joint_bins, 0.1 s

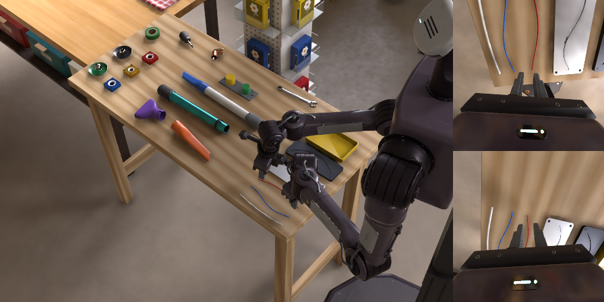R joints 21 -2 -28 65 -21 -78 43, 527 -24 899, 12 0 -99, 10 -99 1, 21. L joints -2 6 -31 94 -31 -84 40, 376 29 897, 7 -2 -100, -39 -92 -1, 20. Torso joints 933. Base. Camera -67 1042 2487, 36 -53 -77, -86 -51 -5

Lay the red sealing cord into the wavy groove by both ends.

136 123 133 113 128 128 126 48 131 123 130 120 128 125 126 46 128 128 128 128
